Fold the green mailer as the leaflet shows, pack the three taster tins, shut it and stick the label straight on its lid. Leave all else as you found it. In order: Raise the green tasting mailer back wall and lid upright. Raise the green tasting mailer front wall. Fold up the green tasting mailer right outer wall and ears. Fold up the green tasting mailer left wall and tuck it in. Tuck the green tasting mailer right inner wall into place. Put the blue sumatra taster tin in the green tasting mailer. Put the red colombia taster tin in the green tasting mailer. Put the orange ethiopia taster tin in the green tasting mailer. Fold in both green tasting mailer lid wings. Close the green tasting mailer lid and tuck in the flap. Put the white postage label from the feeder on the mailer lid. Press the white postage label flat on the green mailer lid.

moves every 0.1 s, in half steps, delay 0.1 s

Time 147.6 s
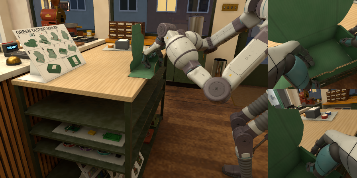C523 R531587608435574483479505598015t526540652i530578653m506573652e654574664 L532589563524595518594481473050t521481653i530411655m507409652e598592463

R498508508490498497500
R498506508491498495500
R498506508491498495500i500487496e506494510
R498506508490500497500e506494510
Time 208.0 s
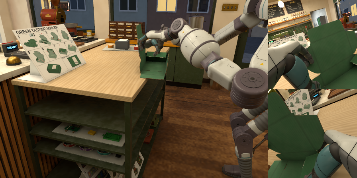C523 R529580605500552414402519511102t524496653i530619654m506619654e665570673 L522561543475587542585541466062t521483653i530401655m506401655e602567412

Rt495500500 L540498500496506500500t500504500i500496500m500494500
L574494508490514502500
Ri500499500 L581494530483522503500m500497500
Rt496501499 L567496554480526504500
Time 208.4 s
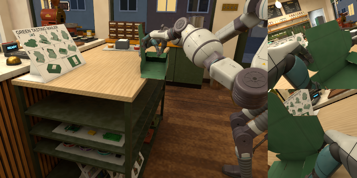C523 R528580605500552414402519511102t522497654i529620654m506619654e664570673 L529560543476588541583540462069t521486653i530398655m506396655e603566410

L549500576479530503500m500501500
L539502587479530503500
L537500590479530503500e433492580
Rt497500500 L540500590479530503500e434490586
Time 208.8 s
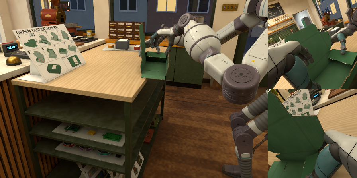C523 R529580605500552415402519511101t521497653i529619654m506619654e664570673 L540560556481593532573535441070t521487653i530397655m506396655e594566419

L541500588478530504500e437488589
L543504589478528504500e442490592
L541504588480528504500
L541504588480530504500
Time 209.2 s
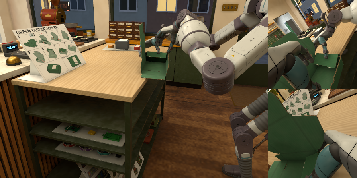C523 R529580605500552415402519511101t521497653i529619654m506619654e664570673 L549561573483596520558526423070t521487653i530397655m506396655e581564437

L542506586479530503500
L540508585480528504500
L534526580485522504500
L527546572489516504500
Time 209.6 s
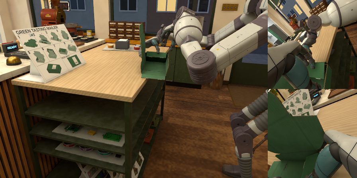C523 R529580605500552415402519511101t521497653i529619654m506619654e664570673 L557562590484598509540515410070t521487653i530397655m506396655e572560457

L516566557
L508574542498502499500e514530525
L503568521e516528504
Rt497501500 L498550508
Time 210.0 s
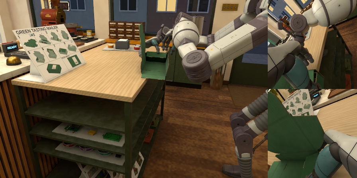C523 R529580605500552415402519511101t521497653i529619654m506619654e664570673 L561574603483599504533510406070t521487653i530397655m506396655e572564469

L500528500502500501500
hold
hold
hold
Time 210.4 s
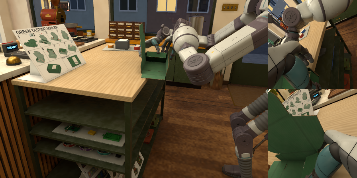C523 R529580605500552415402519511101t521497653i529619654m506619654e664570673 L561581604483598505533510406070t521487653i530397655m506396655e574567468

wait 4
L500498500
hold
hold
Rt497500500
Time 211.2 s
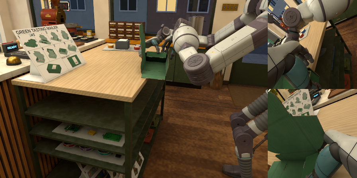C523 R529580605500552415402519511101t521497653i529619654m506619654e664570673 L561581603483598505533510406070t521487653i530397655m506396655e574567468

hold
L500502500500502500500t500497500i500503500m500503500
L496502498502506501500t500496500m500502500
Rt499500500i500499500 L495500497504508502500t500499500i500501500m500501500
R503500499t500505501i500496501m500498500 L493500496504508500500t500497500i500503500m500503500
R504500500t500514501i500491501m500495500 L493500496504510500500t500496500i500505500m500505500
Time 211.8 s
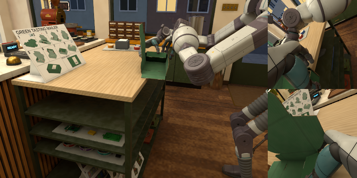C523 R529580605500552415402519511101t521497653i529618654m506619654e664570673 L560581603483598507530512405065t521485653i530400655m506398655e574567466

R507500499t500523501i500486501m500492500 L493502496504510500500m500505500
R505500498t500527500i500484501m500491500 L495500497504510502500t500496500i500505500m500505500
R504500500m500494500 L496502498502508501500t500496500i500504500m500505500
R504500500t499517497i500487498m500490499 L495500497502508501500t500496500i500505500m500505500
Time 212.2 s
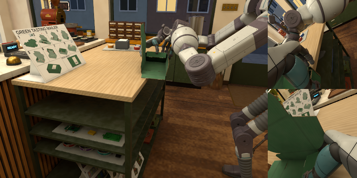C523 R530579605500552415402519511072t524516655i529605656m506611654e665570673 L559581603483598511524514404056t522481653i530405655m506404655e574567463

R506500501t498509497m500490499 L495502497503508499500t500496500m500504500
Rt498503498i500493498m500493499 L496500498503506499500t499498500m500501500
R504500500t498491500i500502500m500500501 L498500499t499491498i500505499m500503499
R504500500t498482501i500509500m500506501 Lt499485497i500508498m500505498
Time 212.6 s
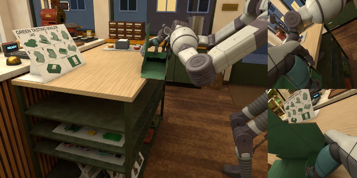C523 R531579605500552415402518511049t524529652i529597654m506601654e666570674 L559581602483598513519516403049t523478654i530409655m506408655e574566461

Rt498480501i501511500m500507501 Lt499487498
Rt498483500i501509500m500506500 Li500504500m500505499
Rt498488500i500504500 Lt499498500m500504500
Rt498492499i500501500m500501500 Lt499501500i500500501m500504500
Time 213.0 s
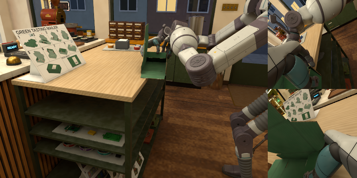C523 R531579605500552415402518511078t522510653i530607654m506608655e667570674 L558581602484598513518516403033t523467652i530417653m506411654e575566461

Rm500499500
Rt499499500 Lt498502501i500499501m500503500
hold
Rt499502500 Lt499501500i500499500
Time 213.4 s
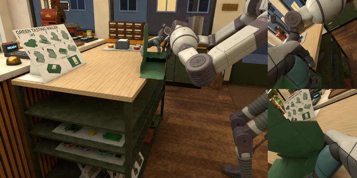C523 R531579605500552415402518511085t521503653i530608654m506609655e667570674 L558581602484598513518516403034t523469652i530417654m506412654e574566461

Rt500503500i500498500 Lt499500500
Rt500508501i500495501m500498500 Lt499500500
Rt501511501i500493501m500496500 Lt499500500
Rt500508501i500496500m500497500 Li500499500
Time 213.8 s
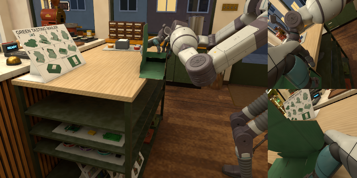C523 R531579605500552415402518511082t521505653i530606655m506609655e667570674 L559581602484598513518516403036t522471653i530416654m506413654e574566461

Rt500504500m500497500 L498500499t499501500
R503500499i500498499m500497499 L496500500
R500496500498498490500t499500500i500499500m500497500
R495492502496496478500t499499500
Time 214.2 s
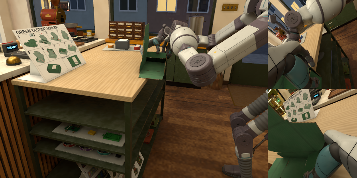C523 R531579605500552415402518511072t523512654i530603655m506607655e667570674 L558581602484598513518516403037t522472653i530415654m506413654e574566461

R491490504494492472500
R490494506494486477500t499496500i500505500m500501500 L497502496
R495496506496486485500i500506500m500502500 L496500496503490499500
R498498504t500497499m499502499 L491500495504476497500
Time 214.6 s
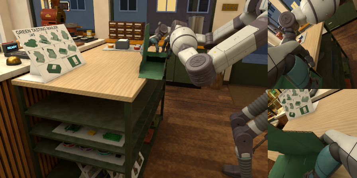C523 R530577606513548413406534505074t522511654i530603655m506607655e659567673 L558581602484598513518516403038t523473653i530415654m506414654e574566461

R497498501499500497500 L488500496502478496500
R493500501500504500500 L486500497
R487500504500508500500m500497500 L481500497500502500500
R482500504500510500500m500496500 L478502495500508500500
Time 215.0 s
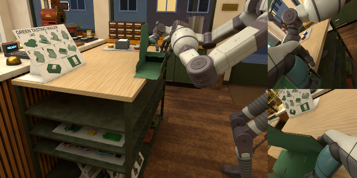C523 R530577606516547413407536502081t521508653i530608655m505612654e657566672 L556581601484598512530517406038t522473653i530415654m506414654e576568462

R479500505500510500500m500495500 L474500494500510500500
R480500504500510500500m500495500 L473500495500510500500
R483500503500508500500m500494500 L478500495500508500500
R487500503500506500500 L484500496500506500500
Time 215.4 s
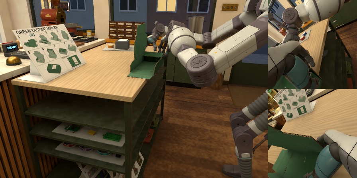C523 R525577607510547412407536508081t522508653i530608655m505611654e656566672 L552581601485598513525517405039t522473653i530415654m506414654e575566460

R493500501500504500500 L490500497
Rm501494500 L494500499502502501500
hold
R502500501
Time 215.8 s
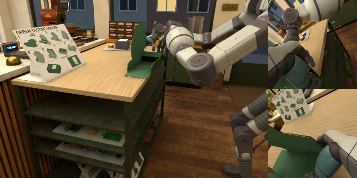C523 R523577608508546412408536511080t522508653i530608655m506609655e655566671 L549581600485598514522517404039t522473653i530415654m506414654e574565459

hold
hold
R503500499 L497502501
R504500497m499495499 L492502503
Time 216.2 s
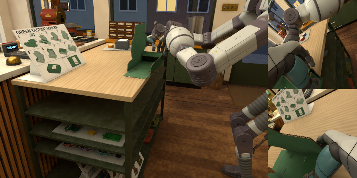C523 R523577608508547412408536511080t522508653i530608655m506608655e655566672 L549581600485598514522517404039t522474653i530415654m506414654e574565459

hold
hold
L496500500500492500500e497498501
L494500499501484498500
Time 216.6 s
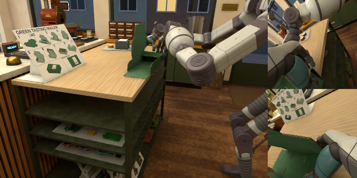C523 R524577607508547412407536511080t522508653i530608655m506608654e655566672 L548581600485598514522517404039t523474653i530415654m506414654e574565459

Rm500495500 L494500499501480498500
L495500497501482498500
L495500497501488498500
hold
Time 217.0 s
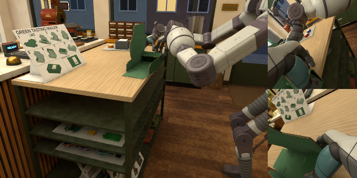C523 R524577607508547412407536511079t522509653i530608655m506609654e655566672 L548581600485598513534517408040t522475653i530415654m506413654e575566460

hold
Rt498498501
R504500502
Rt498497500
Rm500494499
Lt500493499i500502500m499502500
L497502496t500488498i500505499m499503499
Rt498498499 L498502495t501480496i500510498m499506498
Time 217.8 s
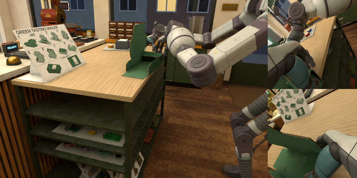C523 R524577607508547412408536511080t522508654i530608655m506609654e655566672 L548581600485598513535517408039t522474653i530416654m507413654e575566460

L499502493t502473493i500514496m500510497
Lt501476494m500511497
Rm500493500 L496500496t499484496m500513497
Lt497492498i500501500m500512497
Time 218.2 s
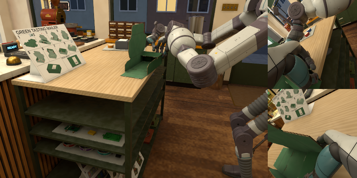C523 R524577607507547412407536511081t521508653i530608655m506611654e655566672 L548581599485598513535517408015t526458650i530430650m507416654e575567460

Rm500491500 Lt496497500i500498502m500508499
Lt496499500i500496502
Rm499490499 Lt495499500i500496502m499506498
Lt496499500i500496502m499505499
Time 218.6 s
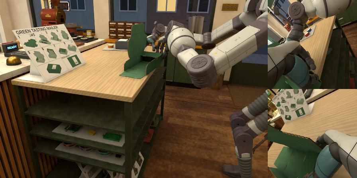C523 R524577607507547412407536511081t521508653i530608655m506610655e655566672 L548581599486598513535517408019t525462652i530428652m507418655e575567459

R503502499500500500500t500498500m499490499 Lt496500500i500496502m499503499
R504504500501500507500 Lt496500500i500497501
R507508499502500514500 Lt497500500i500498500
R510510498503500517500 Li500498500
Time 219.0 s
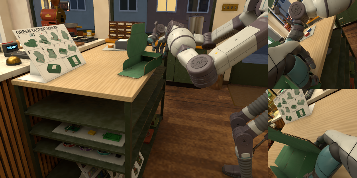C523 R523577608506547412406533512080t522508653i530608655m505607654e656567672 L548581599486598512535517408024t523466653i530423654m506420655e575567459

R510508498503500517500t498497500i500501500m500495500 Lt499499500m500501500
R506506496t497494500i500502500m500497500 L495500497t500499500i500500501m500499500
R502508496 L494500495t500499500i500501500
Rt495493499m500499500 L495500493t500500499i500500499m499498500
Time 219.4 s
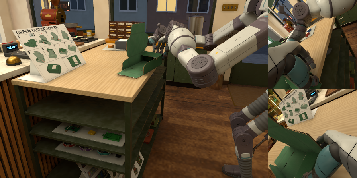C523 R524578608502549413404524512079t524508654i530610655m505606655e660569672 L549581599485598512535517408026t523467653i530422654m507420655e575567459

R502506496499502502500t495494499 L497500492t500501500i500499500m499498500
R504504496501506503500t494494499m501500500 L496500491i500498500m499498500
R504502496504508502500m501501500e517496511 L493500492t500503500i500496500m499496499
R505502494504510502500t494495499m500502500 L491500491t499504500m499495500
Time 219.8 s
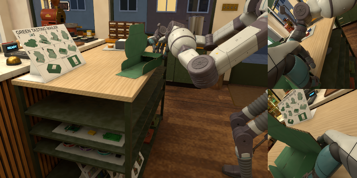C523 R524578607500549413404525514082t524506654i530610655m506606655e660570671 L549581598485598513534517408028t524468653i530421654m507419655e576567458

R504502493504510502500t494494498m500502499 L490498493t499504500i500497500m499494500
R505504494503508504500t494494498m500502499 L491498495t499502500m499493501
hold
Rt494492498m500501500 Lm498492501
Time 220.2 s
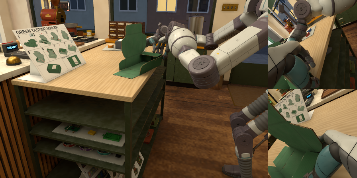C523 R524578607495550414405524519082t522508653i530610655m506610654e662568673 L548581596484598513534518408034t523472653i530418654m507418654e576567456

L491500500m498492501
Rt495491498 Lt500499500m498491501
Lt500498500
Rt495490499 Lm497492501
Rt495490499 L492498498t499501500i500495501m497488501
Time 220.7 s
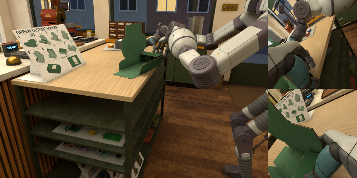C523 R524578607496550414405525519082t521508653i530611655m506610654e662568673 L549582596484598514533518408034t523471653i530418654m507416654e576567456

Rt495489498 L499498497t499502500i500494501m496487501
L505494494t499503500m496487500
Rt498497500i500499500m500499501 L513492493t499504500i500495500m496488500
Rt500504500i500496500m500498500 L511468492t499503500i500497500m497491500
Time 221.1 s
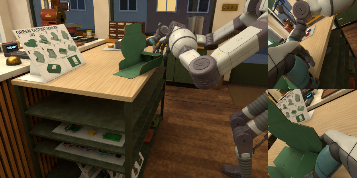C523 R524578607496550414405525519084t521506653i530611655m506610654e662568673 L550582596484598513534518408041t522472653i530412655m506409654e577567455

Rt500509500i500494500m500497500 L506434492t499505500i500494500m498491500
R501504498t500511500i500494500m500497500 L498422486501492498500t500503500i500497500m499496500
Rm500497500 L490438470505484498500t500506500i500494500m499495500
Rt498506500i500496500m500497500 L480468452508476497500t500508500i500493500m502499500e510494458
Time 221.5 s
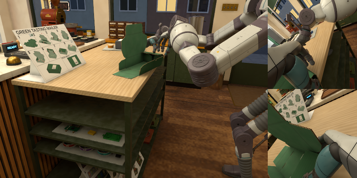C523 R524578606495550414405524520079t523508653i530607655m506608654e662569673 L551571594484598513536518408054t521477653i530407655m503398654e574563455

Rt497504500i500498500 L473488439511472496500t500510500i500490500m503498500e522506444
Rt497503500 L467498436513470497500t500511500i500489500m503496500e530514441
Rt497502500 L466506438513468497500e535520444
L466504443513466500500e533518452
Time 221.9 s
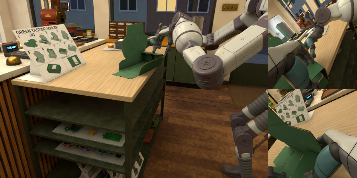C523 R524578606494550414405524520075t524510654i530606655m506605654e663569673 L546567583484597517553524418070t521487653i530397655m505396654e578564446

Rt497501500 L467506450512466499500i500499500
Ri499500500 L469506460512468499500
L464504464512468499500
Rt497501500 L465508467512468499500
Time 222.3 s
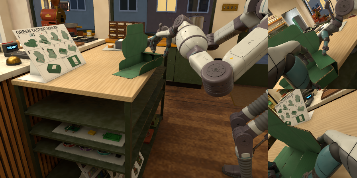C523 R524578606494550414405524520076t524509654i530606655m506605654e663569673 L539567572480595522570530435078t521491653i530393655m506393654e584568438

Rt497497500i500504500m500505500 L465508467512468499500
L474506476509476500500
L486502488504488502500
Rt498503499i501497500m500496500
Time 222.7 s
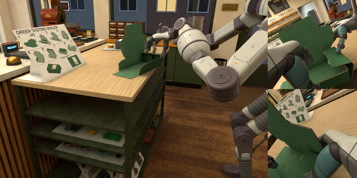C523 R524578606494550414405524520081t524507654i529609655m506609654e663569673 L533569566476594526582534454078t521492653i530393655m506393654e589573435

hold
hold
hold
hold
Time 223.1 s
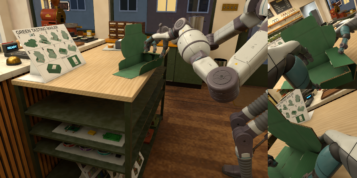C523 R524578606494550414405524520080t524506653i530608655m506606654e663569673 L532569566475593525582534455078t521492653i530393655m506393654e590573436

L500506500
L500524500502502496500
L499546502504506493500
L497558501505510491500e521506477
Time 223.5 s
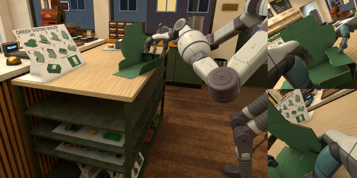C523 R524578606494550414405524520080t524506653i530607655m506606654e663569673 L532570566476594526582534455078t521492653i530393655m506393654e590574435

L496562500503512490500e518502478
L490568506502512483500e508498488
L485574512499512475500
L486558511498508481500
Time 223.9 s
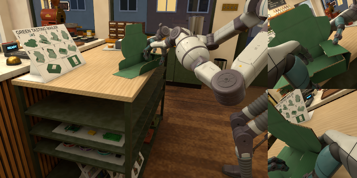C523 R524578606494551414405523520079t524507653i530607655m506606654e663569673 L532583567486595529581528449078t521492653i530393655m506393654e593575432

L491538504
L497528501
L498524499501500498500t500497500i500501500m500502500
L495514502494500490500t500494500i500504500m500505500
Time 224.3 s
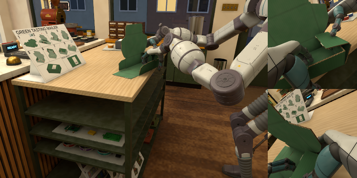C523 R524579606494551414405524520079t524506653i530607655m506606654e663569673 L530592568494596528581521446078t521492653i530393655m506393654e594576433

L490508506488500478500m500505501
R497504501 L487506509483500471500t500495500i500504500
L487506509482500469500t500496500i500504500m499504501
L487506507482500469500i500505500m499504502
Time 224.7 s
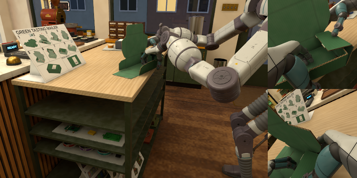C523 R524578606494551414405523520078t524508653i530607655m506606654e663569673 L529591569503597524583511445069t521486653i530397655m506396653e589573437

L487508507483500467500m499504502
L487508507483500467500t500496500m499500502
L489508508482500469500t500491499i500505499m500501501
L494512504487500478500t500490499m500501501
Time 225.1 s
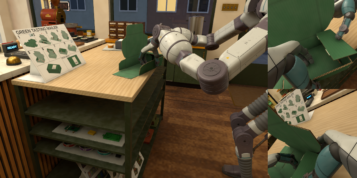C523 R524579606494551414405523520078t523508653i530607655m506606654e663569673 L527589570521597514583490445062t521484653i530401655m506401653e581568446

Li500505500m499501502
Rt499498500i500504500m500505500 L503514499t501493499i500501500
Rt499501500i499500500m500499500 Lt500495500i500499500
Rt499498500i500503500m500504500 Lt500497500i500498500m499500502
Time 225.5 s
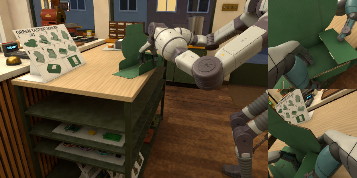C523 R524579606494551414405523520078t522509653i530607655m506606654e663569673 L526589570528596510582482445056t521481653i530406654m506402652e578566450

Rt499502500i500497500m500497500 Lt500498500i500498500m500499502
Lt500499500i500498500
R499502506500494496500t500501500i500498500m500498500 Li500498500
R502502514497486487500t500499500i500501500m500502500
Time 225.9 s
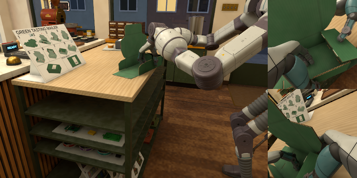C523 R524579606494551414405523520079t522508653i530608655m506607654e663569673 L526588570528596510582482445058t521482653i530404654m507402652e578566450

R502500519497480487500t500498500i500502500m500503500 Lt500499500
R499500515496478494500t500494500i500506500m500507500
R498500513498478499500t500494500i500506500m500506500 Li500499500
R496500512500478500500 Lm499498502
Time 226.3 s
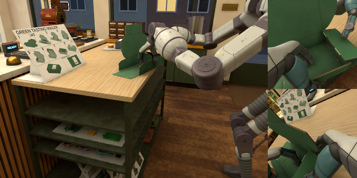C523 R525579609507549413405529509083t521507653i530611655m506610654e658567672 L526588570528596510582482446060t521483653i530403654m507402652e578566450

R496500512502476505500t500499500i499500500m500501500
R497506514501470512500t500497500i500502500m500503500
R497508514499470515500i500501500
R498510513498478517500t500496500i500502500m500504500
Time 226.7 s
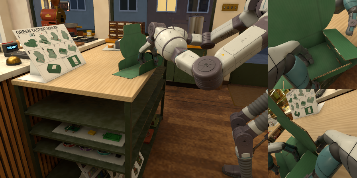C523 R526579612520550416404525492092t521502653i530616655m506614654e652566670 L526588570528596510582482446061t521483653i530402654m506402652e578566450

R500512509495486518500
R501512507495490518500i500501500
R500512504497494519500
R501510503497500519500
